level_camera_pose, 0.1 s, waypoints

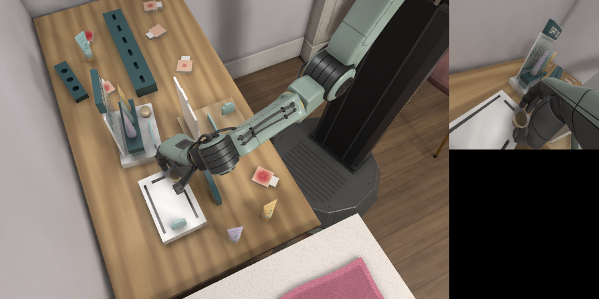R -133 873 411, -11 99 -7, -66 -2 75, 45, tips 19 24 148, 31 88 150, 8 88 149, -13 49 79. Base. Camera 934, 0 88 48, 100 0 0
R467718353489599493434498575045t500500500i500500500m500500500r500500500 B500500500

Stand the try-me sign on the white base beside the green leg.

R467715353491599494429498570046r500500499
